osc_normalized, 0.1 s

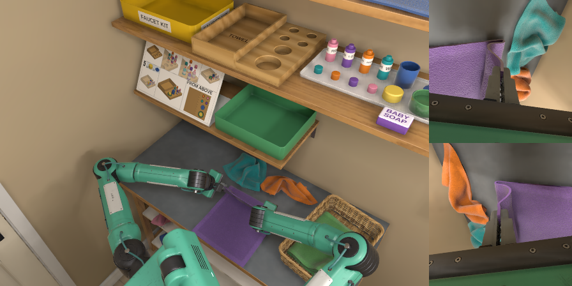R 580 15 97, 62 13 -77, -78 -1 -63, 3. L 581 254 99, 64 -12 -76, 77 2 64, 3. Base. Camera -182 -349 1362, 54 45 -71, 62 -79 -4

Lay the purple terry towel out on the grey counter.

[-0.057, -0.004, -0.065, -0.012, 0.023, -0.006, 0.99, -0.052, 0.000, -0.069, 0.001, 0.032, 0.005, 1.00, 0.000, 0.000, 0.000]
